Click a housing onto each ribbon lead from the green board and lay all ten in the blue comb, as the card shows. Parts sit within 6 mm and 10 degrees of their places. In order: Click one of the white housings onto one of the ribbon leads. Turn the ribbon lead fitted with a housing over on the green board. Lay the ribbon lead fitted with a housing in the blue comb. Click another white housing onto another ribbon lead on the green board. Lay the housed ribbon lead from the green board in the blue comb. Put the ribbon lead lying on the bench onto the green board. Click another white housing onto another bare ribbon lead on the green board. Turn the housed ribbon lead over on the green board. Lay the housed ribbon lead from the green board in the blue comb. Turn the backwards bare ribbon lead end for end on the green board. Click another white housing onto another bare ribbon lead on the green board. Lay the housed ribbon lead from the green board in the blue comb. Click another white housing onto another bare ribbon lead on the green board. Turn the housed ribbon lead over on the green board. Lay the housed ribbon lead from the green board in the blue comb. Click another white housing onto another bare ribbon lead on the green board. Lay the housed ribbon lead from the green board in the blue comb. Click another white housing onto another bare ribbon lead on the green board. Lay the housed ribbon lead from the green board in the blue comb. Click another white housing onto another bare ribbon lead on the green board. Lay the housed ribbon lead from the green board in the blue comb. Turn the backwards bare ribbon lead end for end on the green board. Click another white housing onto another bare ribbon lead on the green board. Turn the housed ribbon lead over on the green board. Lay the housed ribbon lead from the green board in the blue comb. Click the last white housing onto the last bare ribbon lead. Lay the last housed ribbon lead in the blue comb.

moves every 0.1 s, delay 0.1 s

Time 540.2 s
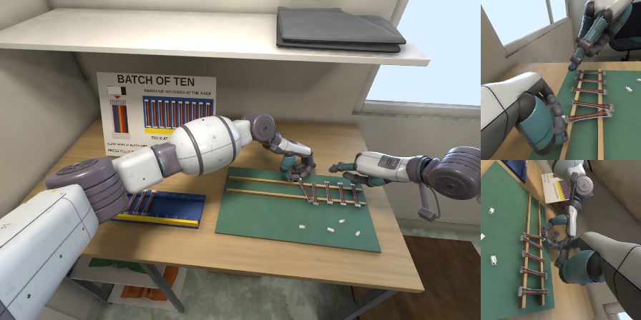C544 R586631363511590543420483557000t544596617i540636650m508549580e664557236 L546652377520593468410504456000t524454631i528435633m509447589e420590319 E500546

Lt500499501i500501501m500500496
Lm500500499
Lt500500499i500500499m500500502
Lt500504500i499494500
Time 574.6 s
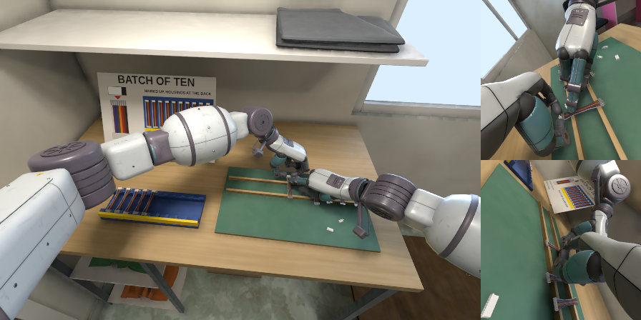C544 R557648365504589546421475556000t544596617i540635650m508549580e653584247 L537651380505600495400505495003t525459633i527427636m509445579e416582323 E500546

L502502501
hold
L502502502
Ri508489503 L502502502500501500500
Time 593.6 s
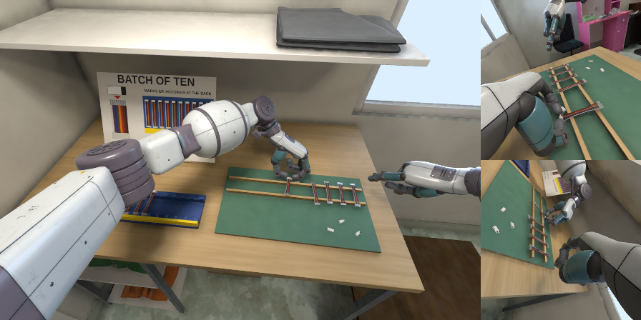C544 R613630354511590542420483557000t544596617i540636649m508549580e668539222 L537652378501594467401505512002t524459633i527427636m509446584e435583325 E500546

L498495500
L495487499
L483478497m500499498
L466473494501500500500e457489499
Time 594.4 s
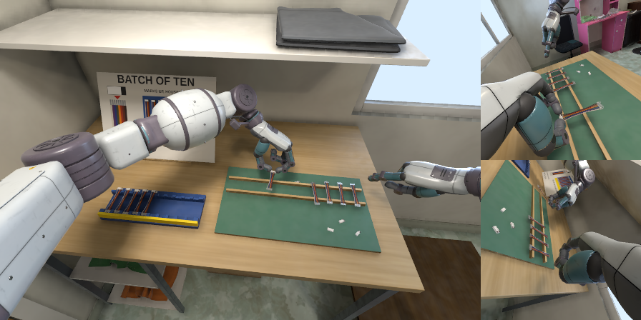C544 R613630354510590543420482557000t544596617i540636649m508549580e668539222 L516639375501596471401505511003t524459633i527427636m509444579e406577321 E500546

L436492489501499500500e442496477
L436494489502499500500e444496474
L435496489502499500500e447495472
L434497489502498500500e450494470
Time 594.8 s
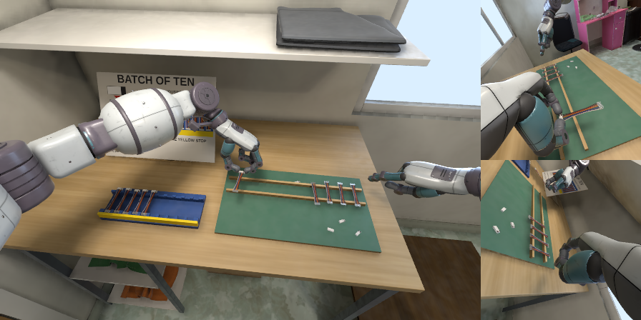C544 R613630354510590543420482557000t544596617i540636649m508549580e668538222 L490635370503597474400505509003t524459633i527427636m509444579e382575311 E500546

L435500489501498500500e453494468
L436502489501498499500e456494467
L436505489501499500500e460495467
L436506490502499500500e463494466
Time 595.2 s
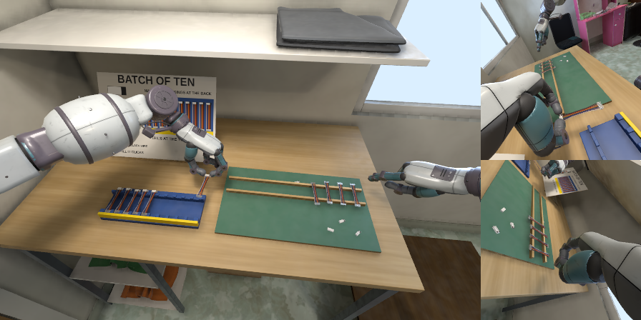C544 R613630354510590543420482557000t544596617i540636649m508549580e668539222 L464635366504597477400506506003t524459633i527427636m509444579e363573297 E500546

L439509490502499500500e467495467
L441513491e472496470
L454517492e482500478
L472516496e491502487
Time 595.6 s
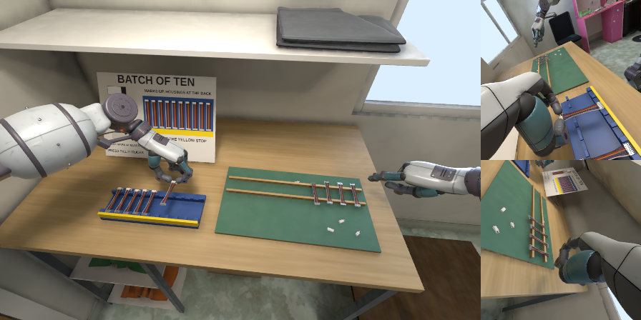C544 R613630354510590542420483557000t544596617i540636649m508549580e668539222 L439639362505598480400506505003t524459633i527427636m509444579e352571285 E500546

L488512499e497502495
hold
L500501501500500500500
hold
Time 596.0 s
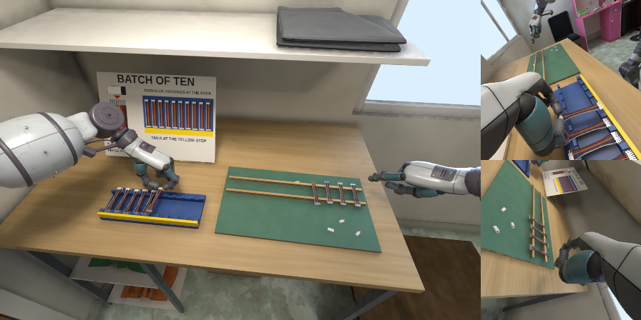C544 R613630354511590542420483557000t544596617i540636649m508549580e668538222 L434643361505598480400506505003t524459633i527427636m509444579e351572283 E500546

hold
hold
L500501500501499501500
L500502500501498502500
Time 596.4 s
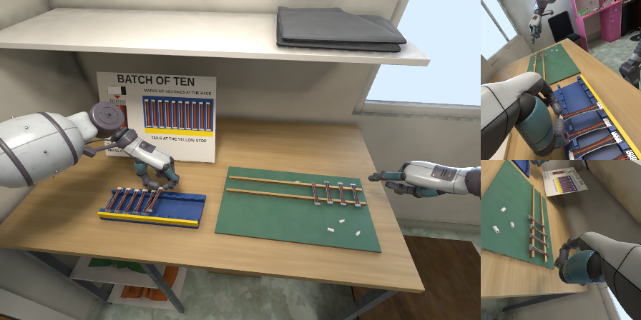C544 R613630354511590542420483557000t544596617i540636649m508549580e668538222 L434643361505598480400506504003t524459633i527427636m509444579e351572283 E500546

L500503500502496503500
L500504501503496504500
L499505501503496504500
L499506501503496503500
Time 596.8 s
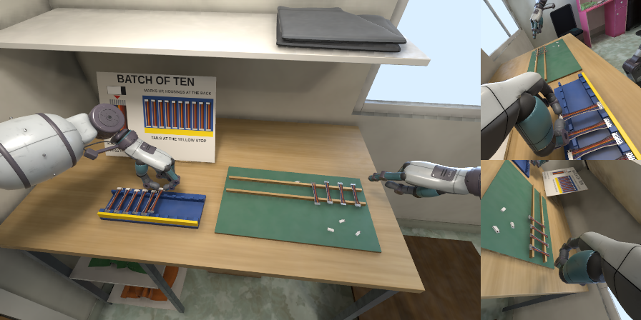C544 R613630354511590542420483557000t544596617i540636649m508549580e668538222 L434645361501599483400501500003t524459633i527427636m509444579e350571282 E500546

L499506500502497502500
L499505500
hold
L500501500
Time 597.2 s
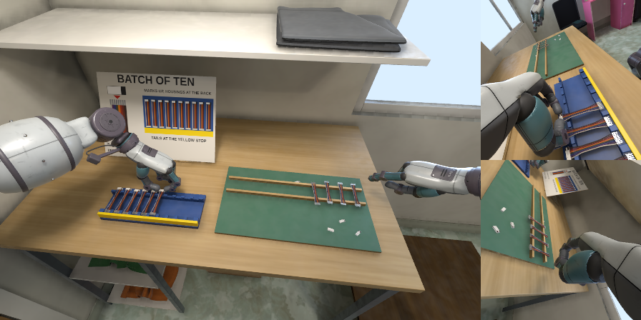C544 R613630354511590542420483557000t544596617i540636649m508549580e668538222 L433647362499599485400499496003t524459633i527427636m509444579e349571281 E500546

hold
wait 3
L500501500
L500502500
hold
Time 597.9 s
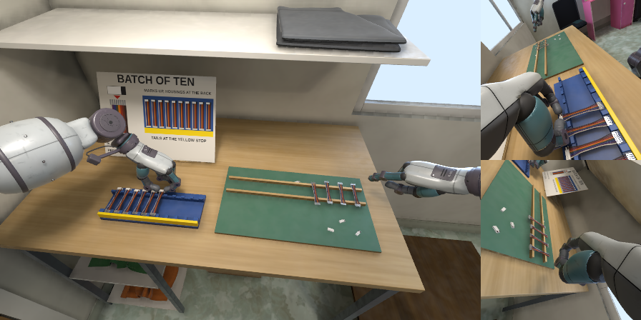C544 R613630354511590542420483557000t544596617i540636649m508549580e668538222 L433647361499599485400499496003t524459633i527427636m509444579e349571281 E500546

hold
hold
Lt501497499i500503498
Lt500499500i500501500
Lt500501500i500499500
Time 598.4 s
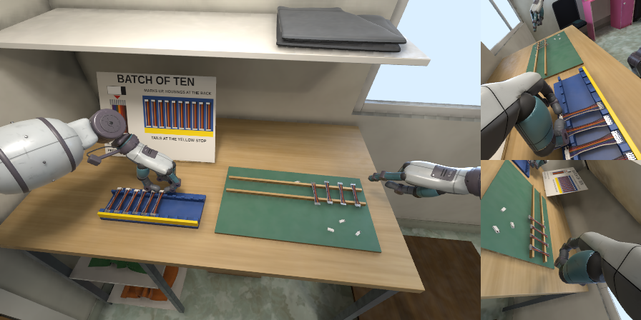C544 R613630354511590542420483557000t544596617i540636649m508549580e668538222 L433648361499599485400499496003t524459634i527427636m509444579e349571281 E500546

hold
Lt500502500i500498500
Lt500503500i499495500m500501506
Lt500501500i499496500m500500507
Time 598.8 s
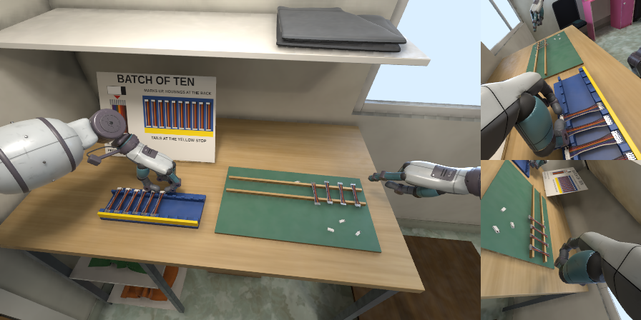C544 R613630354511590542420483557000t544596617i540636649m508549580e668538222 L433648361499599485400499496005t524460634i527426636m509444579e349571281 E500546

Lm500500507
Lm500500507
Lm500501506
Lm500501505
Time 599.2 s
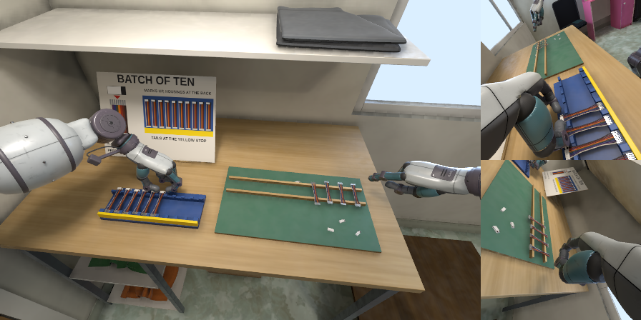C544 R613630354511590542420483557000t544596617i540636649m508549580e668538222 L433648361499599485400499496007t524461634i526422636m509445589e349571281 E500546

hold
L500499500m500500502
L500497500
L500494500
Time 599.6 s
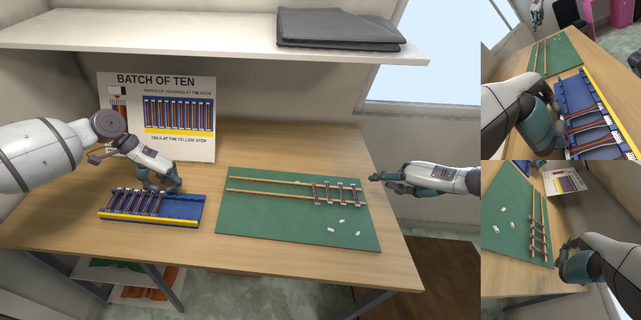C544 R613630354511590542420483557000t544596617i540636649m508549580e668538222 L433647361499599485400499496007t524461634i526422636m509445593e349571281 E500546

L500492500
L500489500
L500487500
L500489500
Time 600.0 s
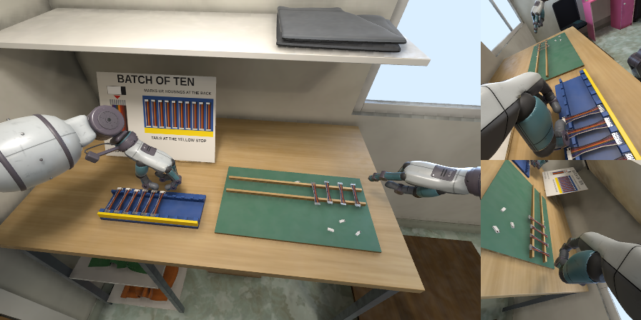C544 R613630354511590542420483557000t544596617i540636649m508549580e668538222 L433644362499599485400499496007t524461634i526422636m509445593e348570281 E500546

L500495500500500500500
hold
hold
hold
hold
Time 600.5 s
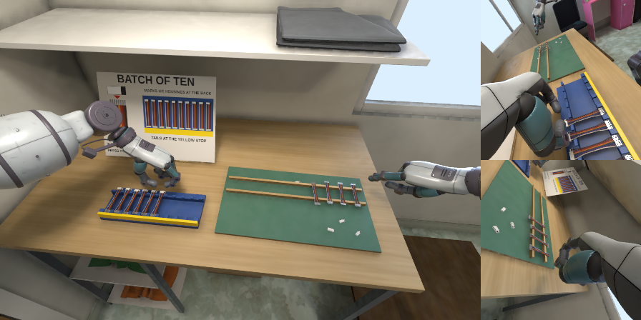C544 R613630354511590542420483557000t544596617i540636649m508549580e668538222 L433641362499599485400499496007t524461634i526422636m509445593e348569281 E500546

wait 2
L506496499500499500500t500502500i500499499
L516491497501498500500e500495502
L534488494502497500500e503495506
L549488490502496499500i500499500e507499510
L560491487502496499500e512504514
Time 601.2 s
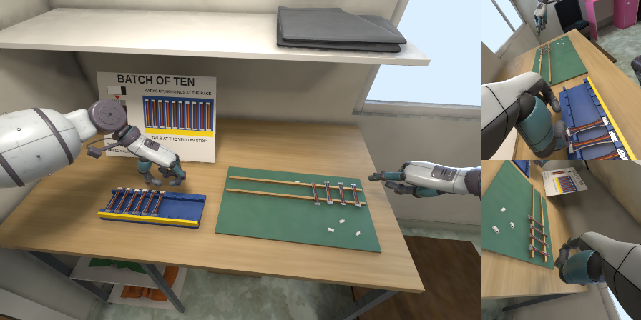C544 R613630354511590542420483557000t544596617i540636649m508549580e668539222 L443638360500599487400499493009t524463634i526421635m509445593e350569283 E500546

L563493487502495499500e515506516
L565495487502495499500e518507519
L564497487503495499500e521507521
L565498487503495499500e523508522
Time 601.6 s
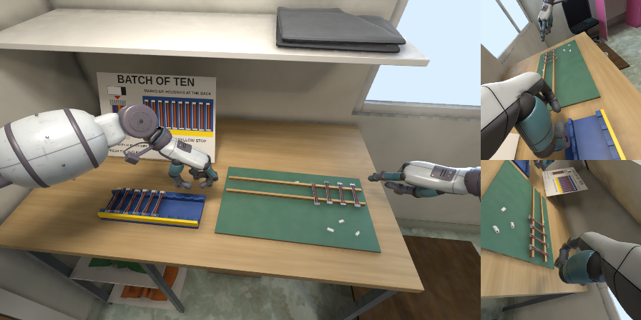C544 R613630354511590542420483557000t544596617i540636649m508549580e668539222 L469636355501599489401500486010t524463634i526421635m509445593e357571291 E500546

L565499488503495498500e526509523
L565500487502494498500
L564501487502494499500
L565502487503495499500
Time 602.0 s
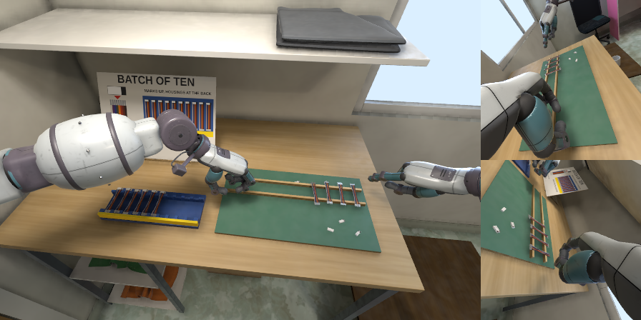C544 R613630354511590542420483557000t544596617i540636649m508549580e668539222 L495635350503600492402501479010t524463634i526421635m509445593e370575302 E500546

L565503487503495499500e541514524
L565504487503495498500e543515523
L564504488503495498500
L564507487503494499500
